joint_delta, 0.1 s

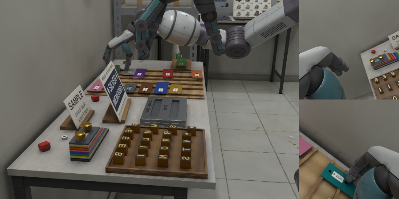R joints 71 32 -27 81 33 -75 12, 904 -334 45, 0 -7 -100, 100 7 -1, 48, tips 21 24 154, 30 92 155, 6 92 154. L joints 61 95 -24 127 72 -70 50, 580 468 291, 0 0 -100, -98 -20 0, 119, tips 22 14 152, 30 -130 154, 6 -130 154. Torso joints 441. Base. Camera 545 1114 415, 14 -93 -34, -99 -15 0

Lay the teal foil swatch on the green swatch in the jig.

R498499500498499503500499t500500500i500500500m500500500 B500500500
